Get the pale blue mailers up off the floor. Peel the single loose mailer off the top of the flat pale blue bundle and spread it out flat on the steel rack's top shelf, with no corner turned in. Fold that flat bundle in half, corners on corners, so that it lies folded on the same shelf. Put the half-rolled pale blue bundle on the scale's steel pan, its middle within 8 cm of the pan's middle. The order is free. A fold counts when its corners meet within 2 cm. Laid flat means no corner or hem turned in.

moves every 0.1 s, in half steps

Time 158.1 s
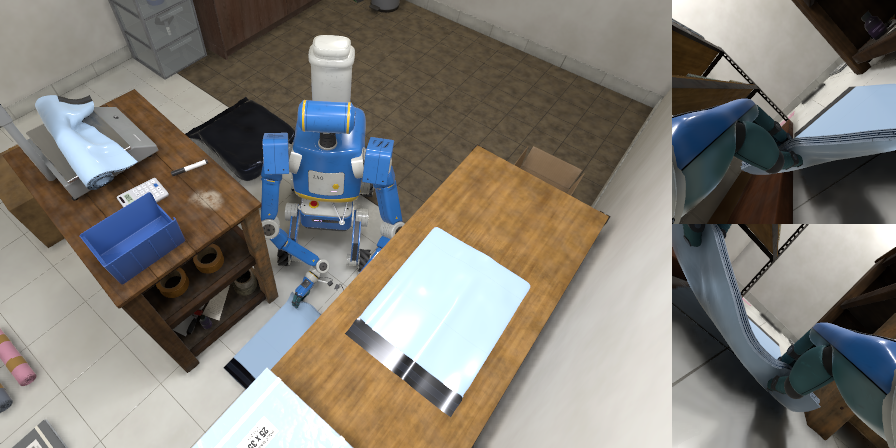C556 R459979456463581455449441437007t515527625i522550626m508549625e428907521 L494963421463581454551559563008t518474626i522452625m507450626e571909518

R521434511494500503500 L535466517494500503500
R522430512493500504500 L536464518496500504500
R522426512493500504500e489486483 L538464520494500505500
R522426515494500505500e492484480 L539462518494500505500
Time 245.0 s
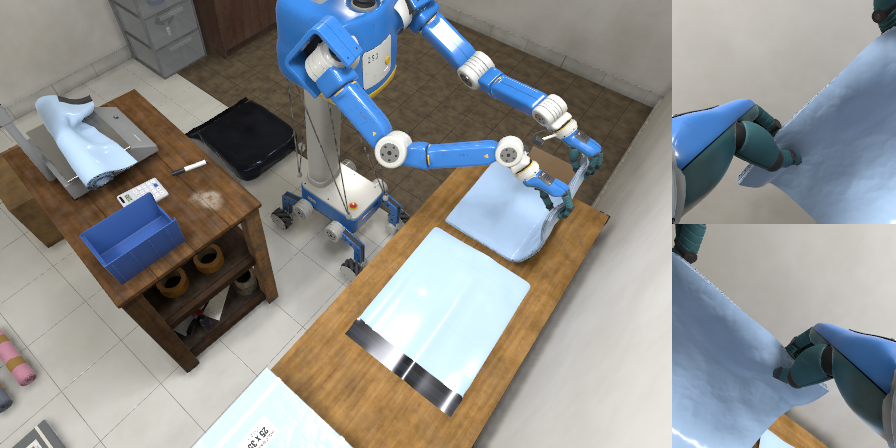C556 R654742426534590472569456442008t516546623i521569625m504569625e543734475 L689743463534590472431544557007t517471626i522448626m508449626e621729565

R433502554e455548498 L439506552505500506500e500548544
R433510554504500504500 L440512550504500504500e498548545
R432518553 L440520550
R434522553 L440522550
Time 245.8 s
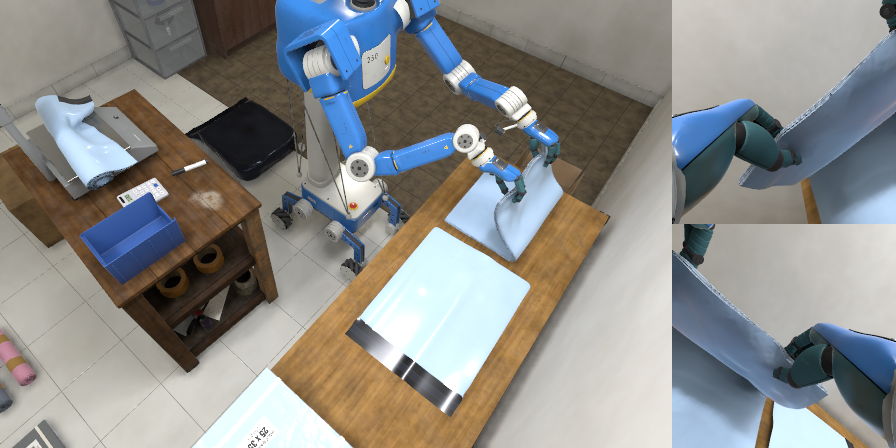C556 R630751446533590473569457442008t516546623i521569625m504568624e522756480 L667752481534590473431543558007t517471626i522448626m508449626e615751584

R471522524495500494500 L472520523496500496500
hold
hold
hold
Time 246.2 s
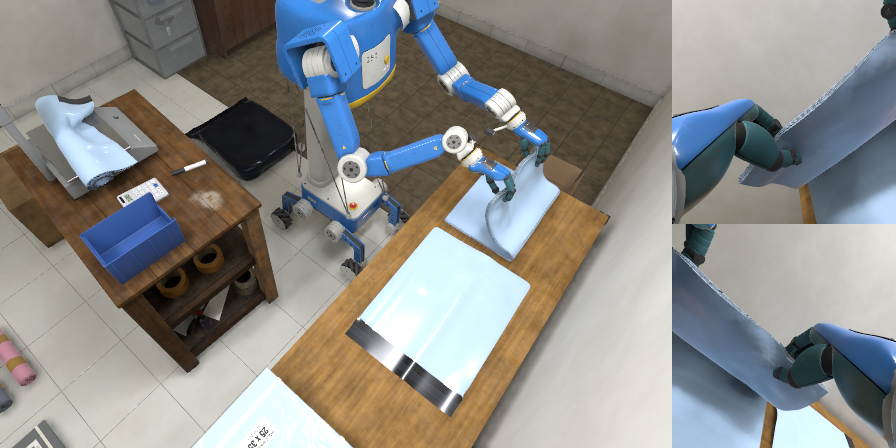C556 R627754449536589470568454444008t516546623i521569625m504568625e518760483 L664755484536589471432546557007t517471626i522448626m508449627e613755588

hold
hold
hold
R503478497501500501500 L504478499501500501500
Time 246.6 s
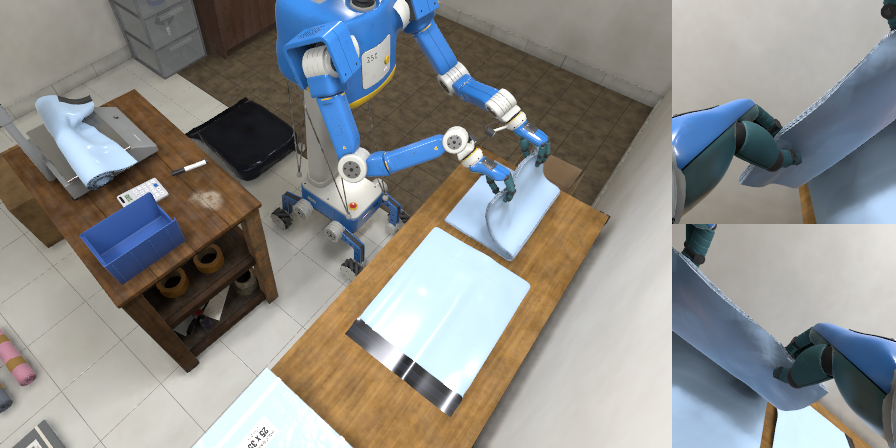C556 R627755449536589471568454443008t516546623i521569625m504568625e518760483 L664755484536589471432546557007t517471626i522448626m508449627e613755588

R512464489503500503500 L510464493503500503500
R518450484504500504500 L515450489503500506500
R518450484505500506500 L515452489503500506500
R519446485505500506500 L516448488504500504500
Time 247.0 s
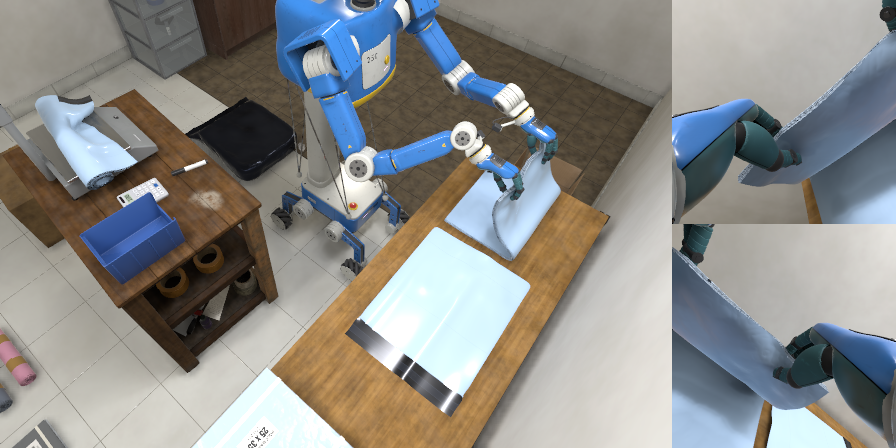C556 R630748446533591473570458442008t516546623i521569625m504568624e524754479 L667749481533591473430542558007t517471626i522448626m508449626e616750583

R519448485504500504500 L517450486504500504500
R520450484503500503500 L517452486504500504500
R519456485503500503500 L516456488503500506500
R510468490 L510468493
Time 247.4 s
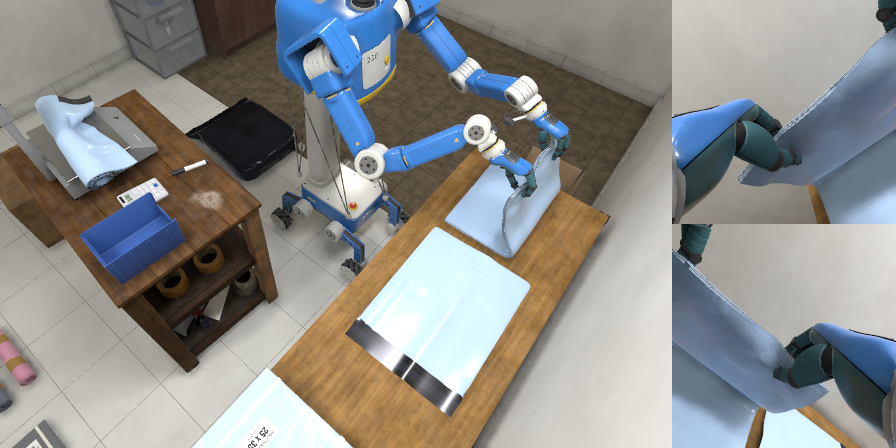C556 R635739442530592476571462441008t516545623i521569625m504568624e531747476 L671741478530592476429538559007t517471626i522449626m508449626e619742577

hold
R496492504500500500500
hold
hold
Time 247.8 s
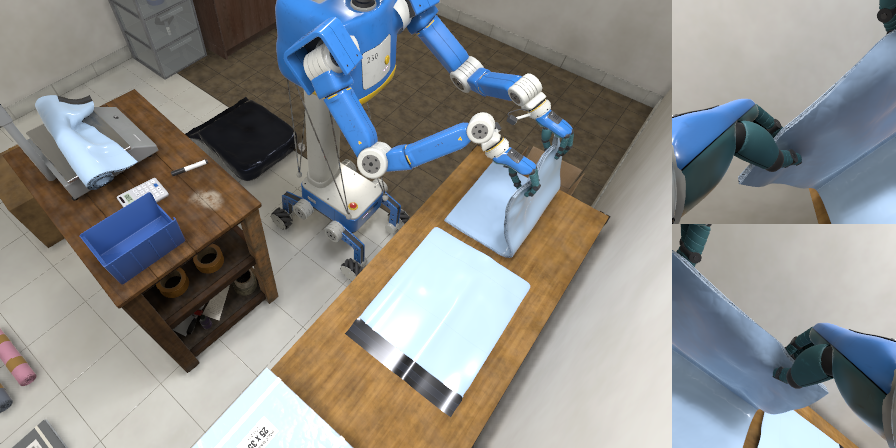C556 R635738442529593477571463441008t516545623i521569625m504568624e533746476 L671740477529593476429538559007t517471626i522449626m508449626e620741576

R497494503
hold
R494496505 L494496505
R484508515497500497500 L485508514500500497500
R472524526496500496500 L474520525499500496500e493526528
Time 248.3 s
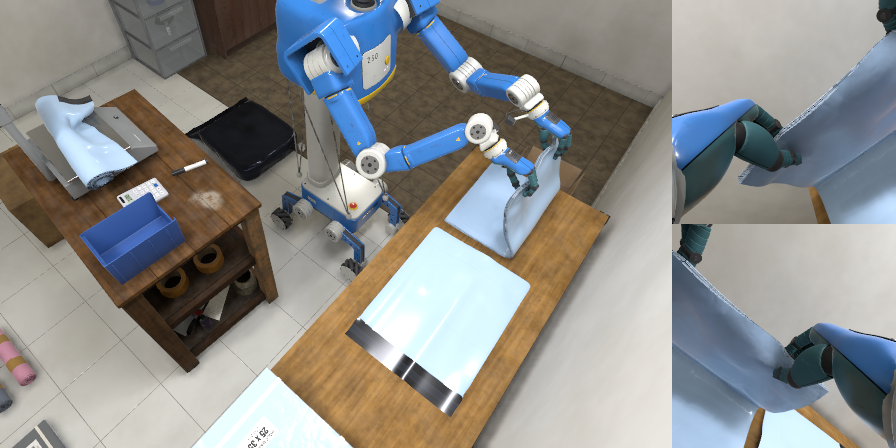C556 R634740443530592476571462441008t516545623i521569625m504568624e532747476 L670742478530592476429539559007t517471626i522449626m508449626e619742577

R462536533495500494500 L465532533496500496500
R459538535493500493500e448544518 L461534534493500493500
R459542535490500490500e441548522 L461540534492500488500
R459544533488500487500e435550527 L462540533489500485500
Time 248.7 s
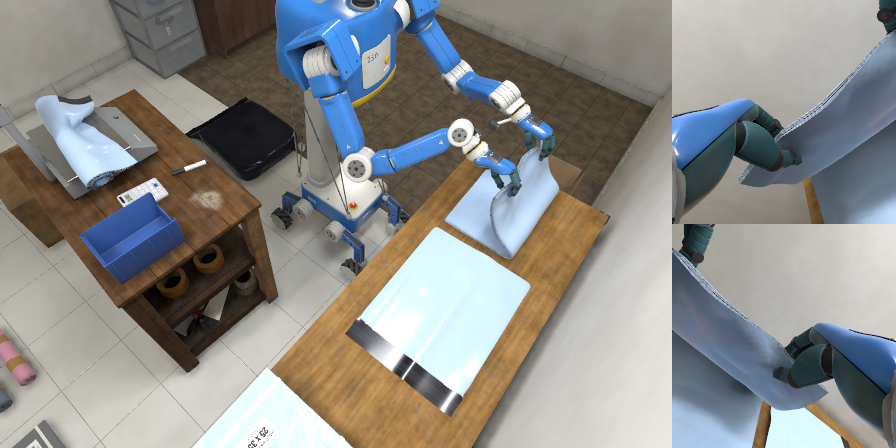C556 R627749449535589471569454443008t516546623i521569625m504568625e521756480 L663749484536589471432546557007t517471626i522448626m508449627e615751586

R459548533488500484500e432552536 L462542533486500485500
R461548531486500483500e432548539 L464542531486500485500
R464550531486500483500e433544543 L465544530488500484500
R466550529485500484500e438538547 L466544529486500483500
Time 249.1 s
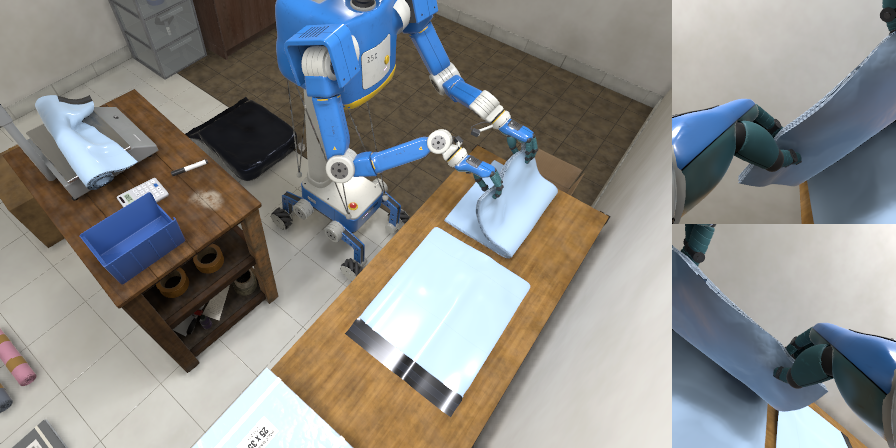C556 R620759454545582463563442448008t516547623i521570626m504569625e508766488 L657759490545582464437558552007t517470626i522447626m508448627e607761597

R468552527486500483500e440536553 L468546527485500484500
R467554526486500483500e441532557 L468548527485500484500
R469556526488500484500e447528560 L469550526488500484500
R471556524488500487500e457524562 L471550524489500485500
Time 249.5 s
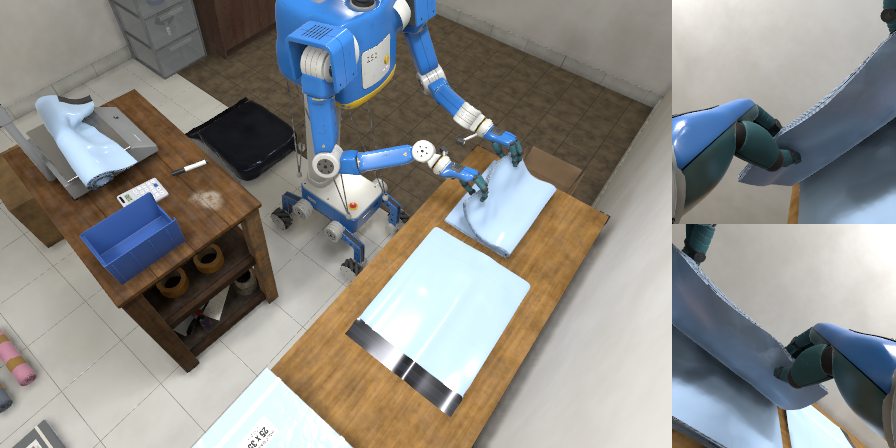C556 R615770459553573456556432453007t516547622i521570626m504570625e496772499 L651769494553573457444569547007t518469626i522446626m508448628e596769606

R474556522489500488500e464520558 L477550522490500490500
R477554519492500491500e469512543 L480548519493500493500
R481546515496500493500e475506523 L481540515495500494500
R484538512497500494500e481504518 L484532512496500496500
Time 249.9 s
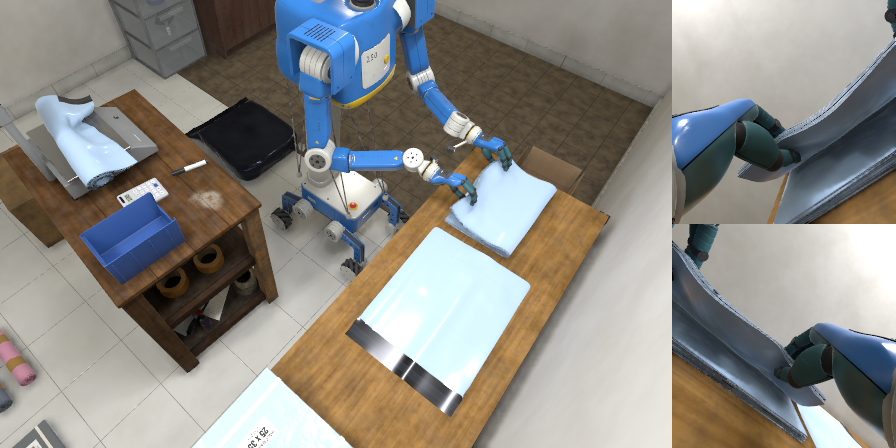C556 R611781462557568453552426457008t516548622i521570626m504571625e489775508 L648778498557568454448573543007t518468625i522446627m508447628e587773611

R490520507e492502512 L490518507497500497500
R496504504499500499500e498500507
Re503500500
hold
hold
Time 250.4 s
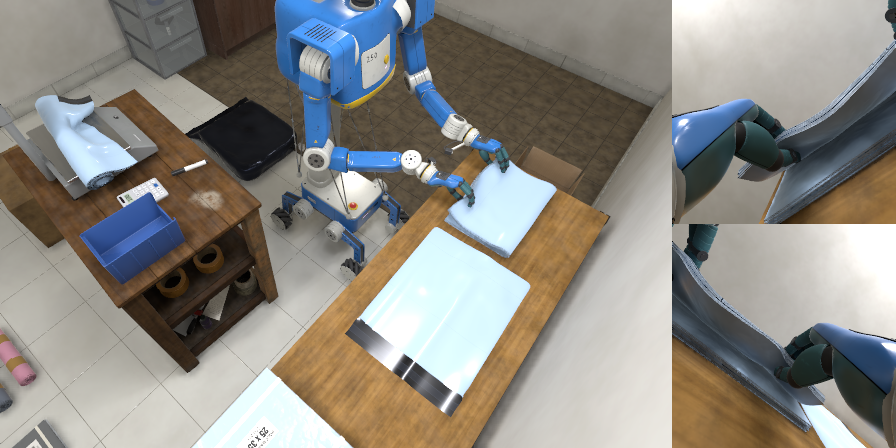C556 R610783463557567453552426457008t516548622i521570626m504571625e488776509 L647780498557567453448574543007t518468625i522446627m508447628e584774612

hold
R499498501t503522489 Lt501465485
Rt502512494i499483495m500491497 Lt500474490i497515493m497509494
Rt500493500i500491498m500494499 Lt498491496i498499497m497497497
Rt499480502i500496499m500497500 Lt498504499i499490499m498488499
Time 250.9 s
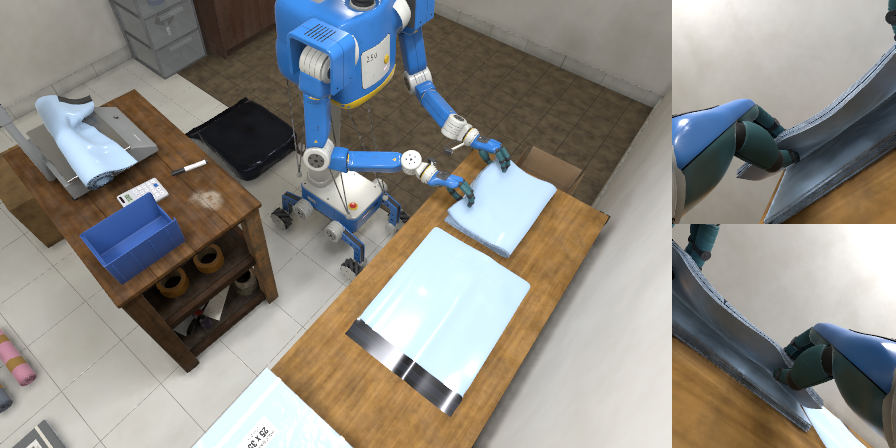C556 R610783463557567453552426457010t516542623i521568625m504568625e488776509 L647780498557567453448574543010t516467624i520442626m506444626e584774611

Rt499480502m500498500 Lt499506500i501488499m498487499
Rt499483501i500501500 Lt499508500i501489500m498489499
Rt500489500 Lt499505500i500495500m499495499
Rt500498500
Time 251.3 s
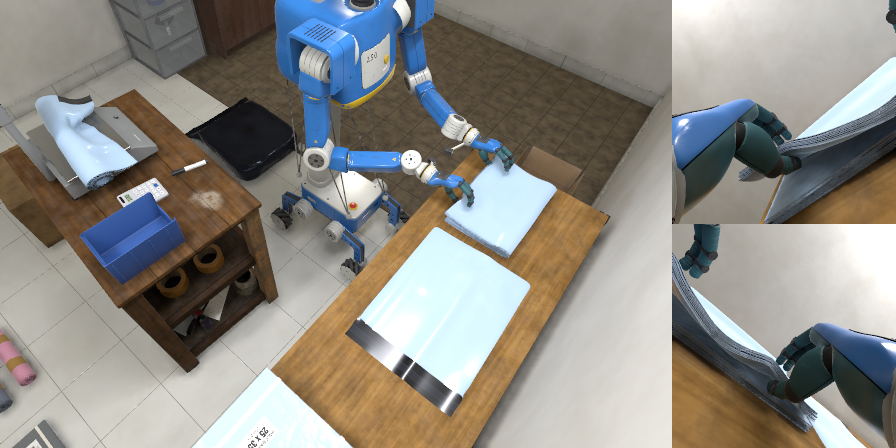C556 R610783463557567453551426457028t515524624i521567625m504567625e488776510 L647780498557567453448574543030t515477625i521431625m504432625e584774612

Li500501500m500501500
Rt500501501 Lt500499499
Rt500501501 Lt500498499
Lt500497499
Rt501501500 Lt500496500
hold
Lt501496500
hold
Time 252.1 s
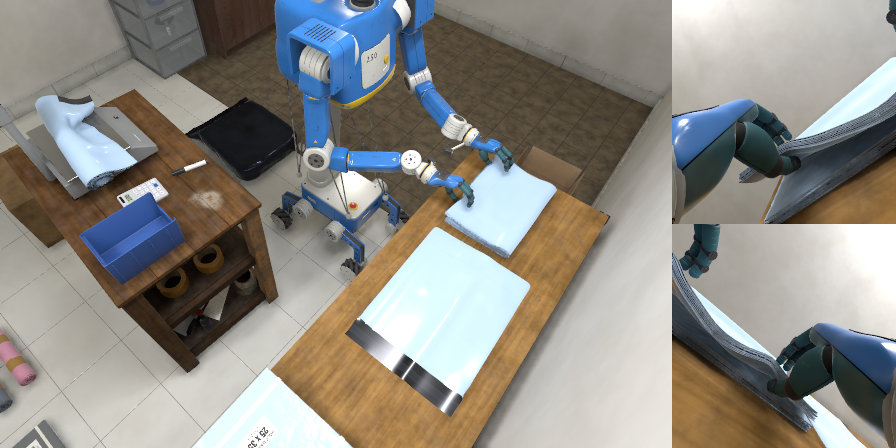C556 R610783463557567453551426457025t516527625i521567625m504567625e488776509 L647780498557567453448574543027t515475624i521432625m504433625e584774612

Lt501497500
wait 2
Rt499500500
R487496509 L488496511
R469494526 L469494526
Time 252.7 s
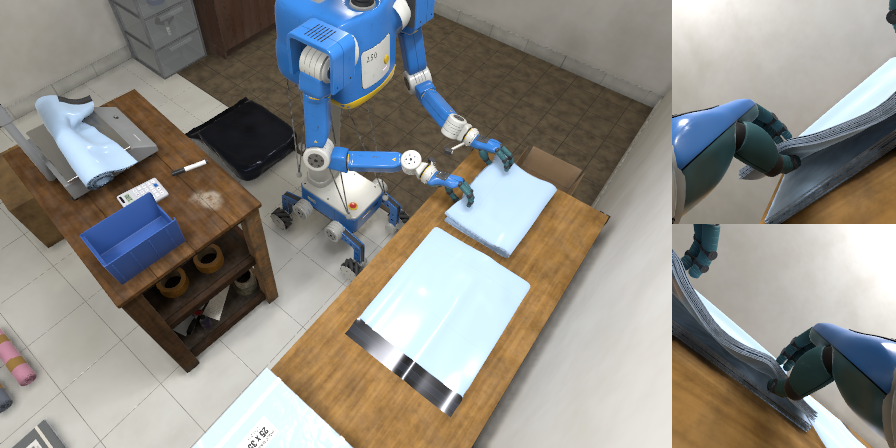C556 R610783463557567453551426457025t515527624i521567625m504567625e487776510 L647780498557567453448574543026t515473624i521432625m504433625e584774612

R450486541501500501500 L450486541501500501500
R442474549505500506500 L442476549505500506500
R451460538511502515500 L452460542511500515500e507496531
R471450522519502523500e498490448 L472450523518500525500
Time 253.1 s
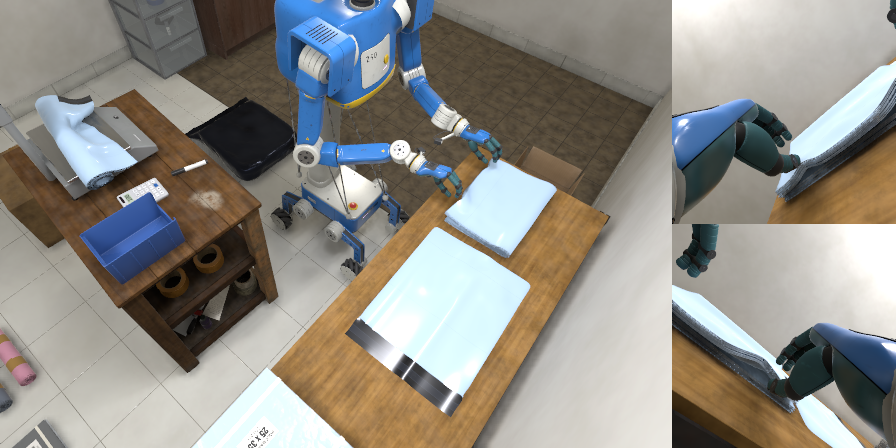C556 R600779471554571455554429454025t515527624i521567625m504567625e478775513 L637776507554571455445570545025t515472624i521432625m504433625e580775620

R493440507524500529500 L491440505524500529500t500501500
R506434497527498532500 L504434496527500532500
R510426493526498533500 L509426492527500532500
R512420492526500533500 L510420490526500531500
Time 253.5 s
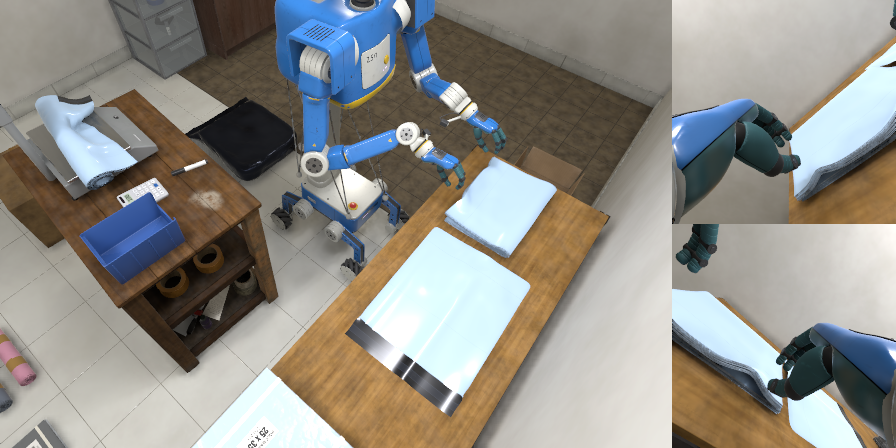C556 R599767472538587468567451444025t515527624i521567625m504567625e488773499 L636764507538587469433549555025t515473624i521432625m504433625e592771611

R513418491527500532500 L512418489526502531500e568456403
R515420489526500531500 L515422489526500531500e566446400
R515426489524500529500 L515426489524500529500
R510440493520500525500 L510440490520500525500e549446424
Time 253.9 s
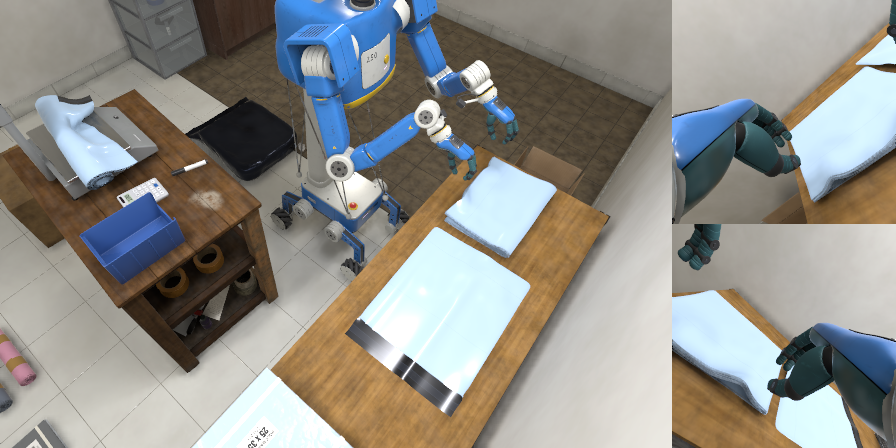C556 R601753470519597485575476438025t515527624i521567625m504567625e511766489 L638750505519597485425524562026t515473624i521432625m504433625e604762592

R504456496514500517500 L506456495514500517500e541456453
R501476499 L500476500
hold
L497496503
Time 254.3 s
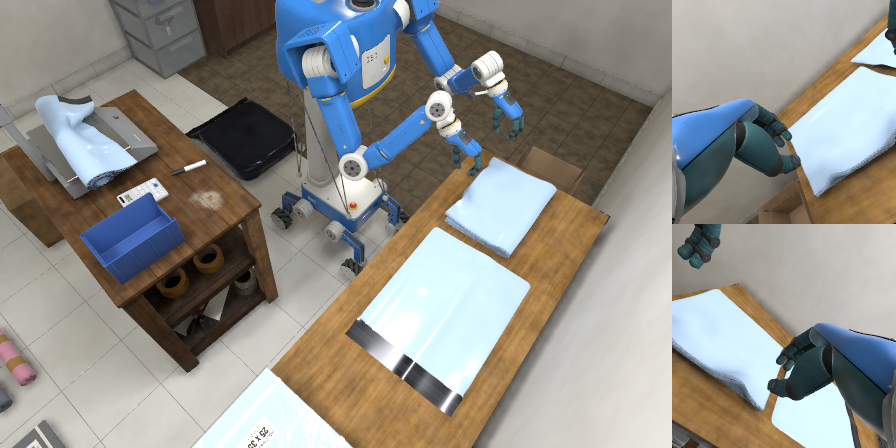C556 R602748470511599491576486437025t515527624i521567625m504567625e519761486 L639745505511599491424514563026t515473624i521432625m504433625e610756586

hold
R494496503t500494500i500506500m500506500 L497496503500500500500t500506500i500494500m500494500
R483492511503500503500t500482500i500518500m500516500 L487494518503500503500t500518500i500483500m500484500
R467486520504500504500t500471500i500528500m500524501 L470490536504500504500t500529500i500472500m500477501
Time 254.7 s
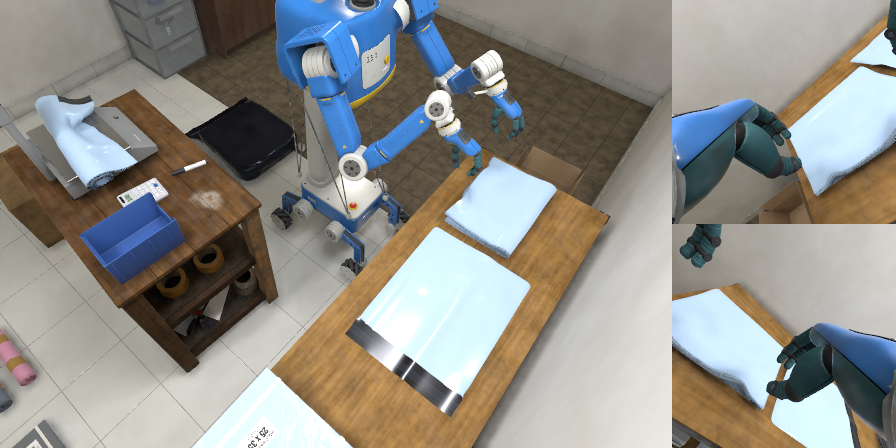C556 R601747470510599491576486437038t515520625i521574625m504574625e519762486 L638744506510599491424514563039t515480625i521426626m504426625e610756586

R454480527505500506500t501470499i500531499m500530500 L459488550505500506500t500530499i500469499m500472501
R450480528504500507500m500524500 L454486554505500506500m500476500
R457482524t500488498m500514499 L460488545505500506500t500512498
R471484519503500503500i500502499e479474448 L471488533m500493499e527486524
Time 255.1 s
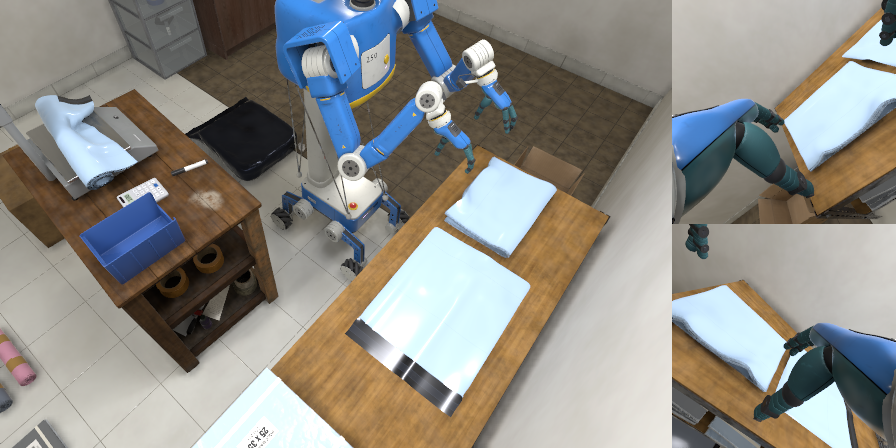C556 R592744475507600494577491437096t515490624i521605624m504605626e518762487 L630742515507600494423509564096t515510624i521395624m504396626e608758588

R475488515503500503500i500501500e453436388 L477492525503500503500e571456546
R474490510504502504500e454432392 L479492525504500504500i500499500e586440557
R465488516505502506500e461432411 L472492534505500506500e586428560
R457482524507500507500e463424419 L462488547504500507500e581418561
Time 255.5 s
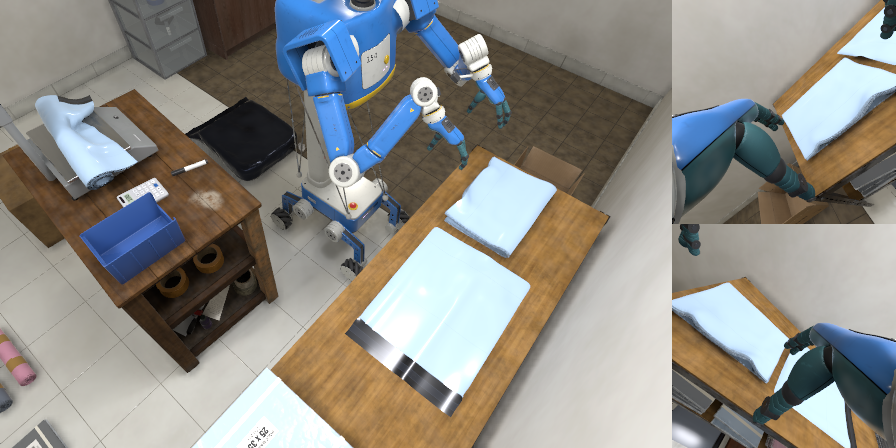C556 R587742478504600496577494436096t515488623i521606624m504606625e510751469 L625741520504600497423505564096t515512623i521395624m504394626e622749598

R450478528505500506500e462416421 L457486554504500507500e572414559
R452480528505500506500e468426439 L457486551505500509500e554424546
R467486520504500504500e480450464 L470490536e533450527
Re491476484 L485494516503500503500e514478512
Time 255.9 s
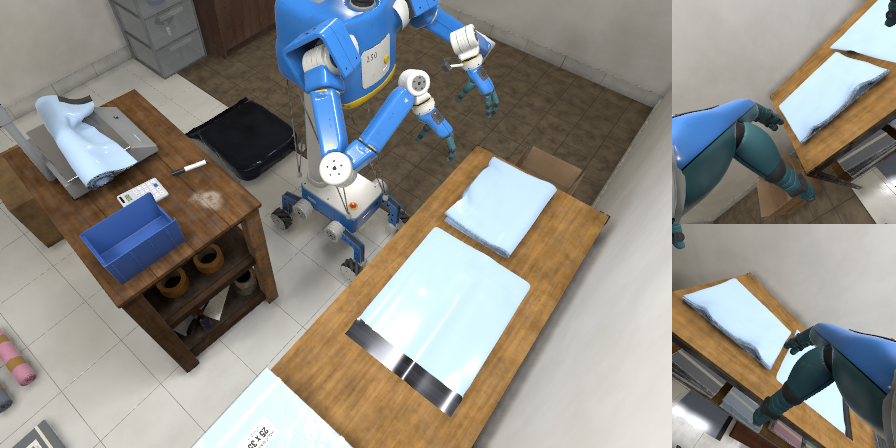C556 R578739483501600499577499436096t515488623i521606624m504606625e504737456 L617739530501600500423501564096t515512623i521394624m504394626e633734608

R496498501
hold
R499498501
hold
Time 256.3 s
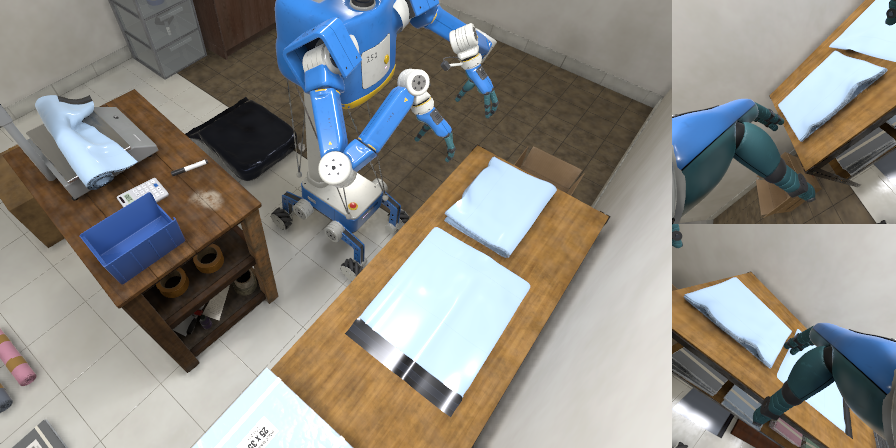C556 R578739483500600499577500436096t515488623i521606624m504606625e503736456 L617739530500600500423500564096t515512623i521394624m504394626e634734608

hold
hold
hold
hold
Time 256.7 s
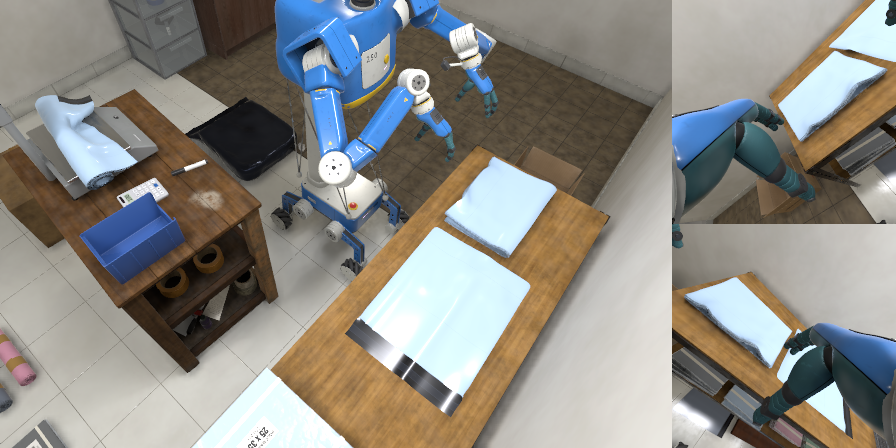C556 R578739483500600499577500436096t515488623i521606624m504606625e504736456 L617739530500600500423500564096t515512623i521394624m504394626e634734608

hold
hold
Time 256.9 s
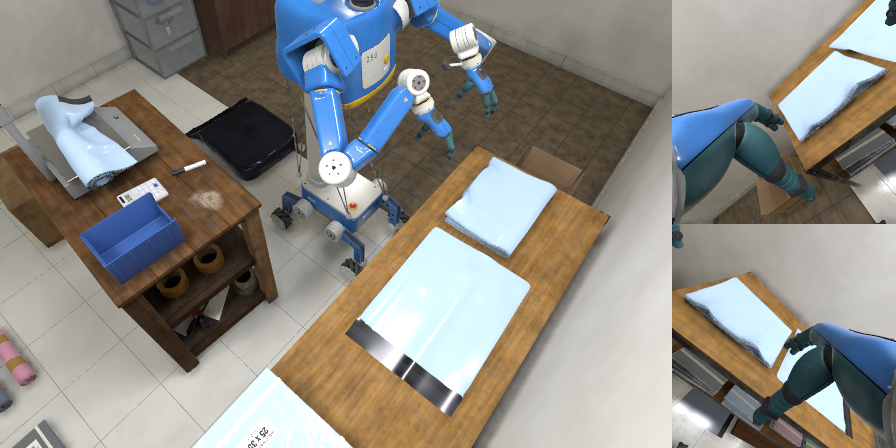C556 R578739483500600499577500436096t515488623i521606624m504606625e504736456 L617739530500600500423500564096t515512623i521394624m504394626e634734608

hold
hold
hold
hold
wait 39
done
